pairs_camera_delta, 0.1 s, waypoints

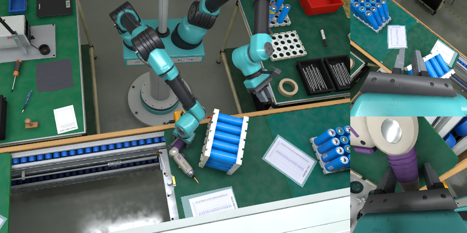R 37 117 1482, -6 42 91, -84 -52 18, 66. L 369 -80 1210, 51 82 27, -75 57 -33, 20. Camera 2257, 7 -41 -91

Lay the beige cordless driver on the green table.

R: position x=+0 y=+0 z=-1 rotation rx=+0.2 ry=+0.4 rz=-0.8 | L: position x=+0 y=+0 z=+0
